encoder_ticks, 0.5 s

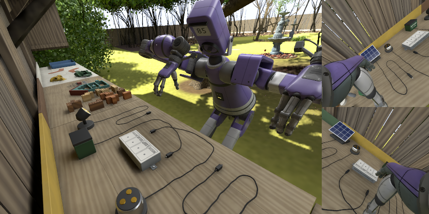R joints 151 35 -83 130 85 -96 95, 418 -44 239, 0 0 -100, 100 0 0, 96, tips 15 -12 123, 21 106 124, 4 106 125, -13 107 122. L joints 51 84 29 106 93 -101 9, 407 435 283, -3 -2 -100, -99 13 2, 96, tips 15 12 123, 21 -106 124, 4 -106 125, -13 -107 122. Torso joints 316. Base. Camera 871 519 513, -52 -73 -45, -79 60 -7
3761,2444,1105,3530,3010,952,3125,96,15,-12,123,21,106,124,4,106,125,-13,107,122,2631,3002,2373,3254,3101,903,2152,96,15,12,123,21,-106,124,4,-106,125,-13,-107,122,316,0,0,2048

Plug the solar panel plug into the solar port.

3762,2445,1105,3531,3010,952,3125,96,15,-12,123,21,106,124,4,106,125,-13,107,122,2861,2945,2096,3207,3205,927,1964,96,15,12,123,21,-106,124,4,-106,125,-13,-107,122,316,0,0,2048
